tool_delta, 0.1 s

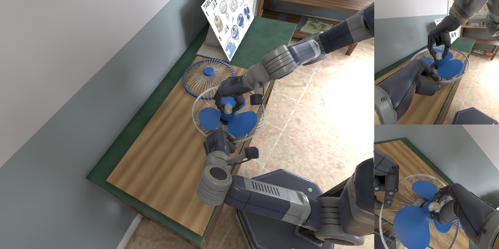R 85 589 448, 1 100 -1, -92 1 38, 25, tips 15 27 124, 24 66 125, 6 67 125, -10 41 56, -22 42 51. L 86 609 324, 49 80 34, 36 17 -92, 0, tips 15 -38 124, 17 -52 125, 6 -44 64, -10 -42 57, -22 -42 52. Base. Camera 757, -8 83 55, 100 10 0

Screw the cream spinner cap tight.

R499500501500499544485t502514496i499492498m500492497r500502499l500500500 L500500500500500500501t502493498i501508497m500500500r500500500l500500500 B500500500
